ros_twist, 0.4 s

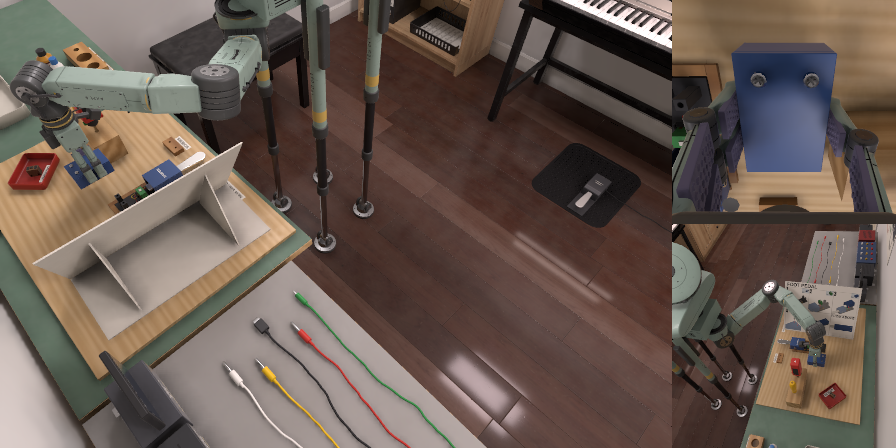R 736 -3 93, 0 0 -100, -2 -100 0, 57. Base. Camera 829 976 941, -39 -42 -82, -72 69 -1

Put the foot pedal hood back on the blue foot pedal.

twist: {linear: {x: 0.000, y: 0.000, z: 0.022}, angular: {x: 0.00, y: 0.00, z: 0.00}}
gripper: {position: 0.048}
cmd_vel: {linear: {x: 0.000, y: 0.000}, angular: {z: 0.000}}
